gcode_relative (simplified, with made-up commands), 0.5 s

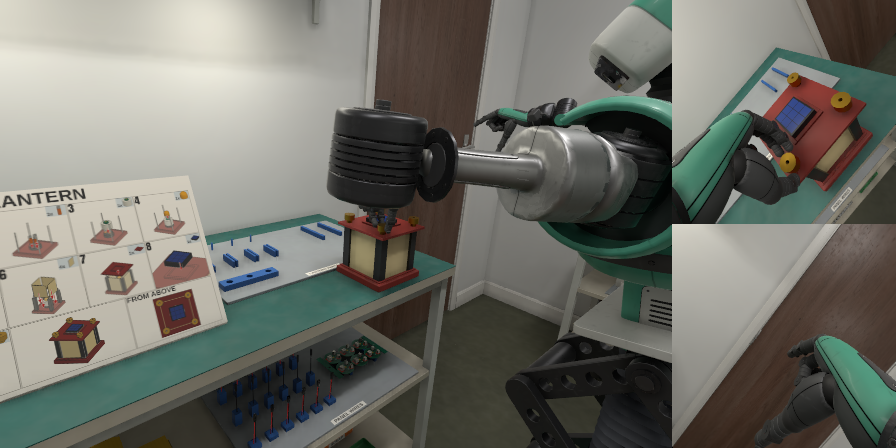R 563 -382 330, 65 0 -76, 76 -1 65, 72, tips 16 -12 123, 15 106 123, 6 44 74, -10 40 66, -21 39 59. L 468 163 161, -1 -1 -100, -96 29 1, 29, tips 15 -25 124, 23 -68 126, 7 -69 125, -10 -40 65, -21 -39 58. Base. Camera -97 763 416, 74 -60 -30, -62 -78 4

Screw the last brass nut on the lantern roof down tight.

T1 G91 G1 X0.0 Y0.0 Z0.0 A0.0 B0.0 C0.0 S71.7
T2 G91 G1 X-0.6 Y-0.1 Z-0.2 A0.4 B-0.2 C54.4 S17.8
T2 M100 (thumb) 0.1 -4.9 0.0
T2 M100 (index) -0.1 6.4 -0.6
T2 M100 (middle) 0.0 5.0 0.0
T2 M100 (little) -0.1 0.0 1.0
